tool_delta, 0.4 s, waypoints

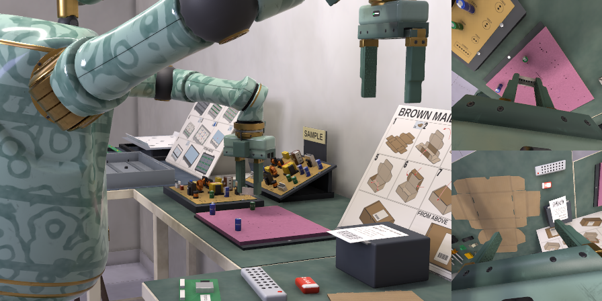R 228 51 938, 0 100 0, -28 0 96, 110. L 54 301 1500, 1 100 1, 84 0 -55, 32. Base. Camera 374, 0 14 99, 100 0 0

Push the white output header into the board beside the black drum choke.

R500500500 L506455491501500413468 B500500500
